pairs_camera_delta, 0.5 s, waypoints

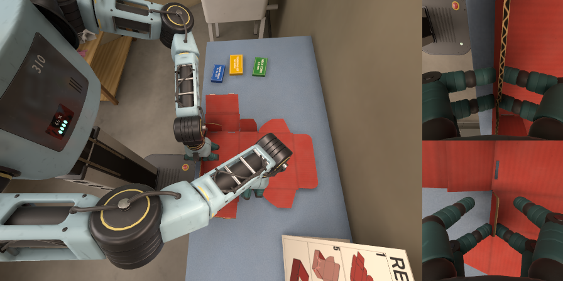R 118 142 617, -7 52 85, -1 -85 52, 48, tips 19 -30 131, 19 34 131, -19 7 125, -19 -7 124. L -30 57 703, 13 40 91, 99 0 -14, 0, tips 19 11 105, 19 -3 102, -19 -3 102, -19 10 104. Base. Camera 682, -12 -39 -91

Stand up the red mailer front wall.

R: position x=-29 y=-8 z=-7 rotation rx=-1.4 ry=+8.1 rz=+1.2 grip=-1 thumb thumb_x=+0 thumb_y=+0 thumb_z=+0 index index_x=+0 index_y=+0 index_z=+0 middle middle_x=+0 middle_y=-12 middle_z=-7 ring ring_x=+0 ring_y=+12 ring_z=-7 | L: position x=+2 y=+2 z=+5 rotation rx=+0.2 ry=-0.3 rz=+0.2 thumb thumb_x=+0 thumb_y=-5 thumb_z=-6 index index_x=+0 index_y=+6 index_z=-5 middle middle_x=+0 middle_y=+7 middle_z=-4 ring ring_x=+0 ring_y=-8 ring_z=-4 | base forward=+0 left=+0 turn_left=+0.0
